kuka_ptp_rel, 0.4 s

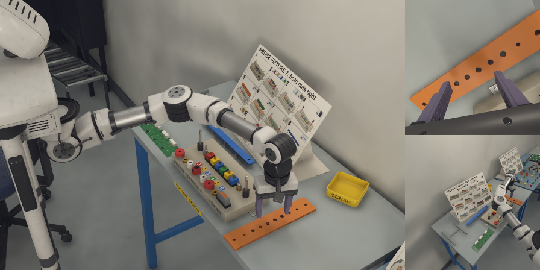R joints 5 103 92 66 77 93 31, 739 -392 52, 0 0 -100, -98 21 0, 70. Torso joints 536. Base. Camera 178 -1259 1097, 30 74 -61, 93 -37 0

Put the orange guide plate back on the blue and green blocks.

PTP_REL {A1 -0.13, A2 -1.59, A3 -1.96, A4 0.19, A5 2.11, A6 1.03, A7 44.07}
